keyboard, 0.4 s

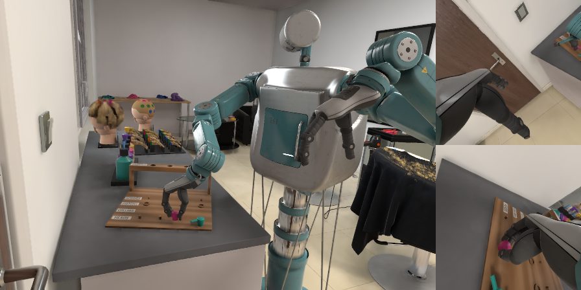R -111 432 824, 0 100 -1, -91 0 41, 17, tips 15 31 124, 24 62 125, 6 63 125. L 220 138 530, 0 100 0, 93 0 36, 96, tips 15 12 123, 21 -106 124, 4 -106 125. Base. Camera 476, 1 24 97, 100 -6 0

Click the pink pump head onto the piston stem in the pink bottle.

R> a38 r43 w61 e2 x15
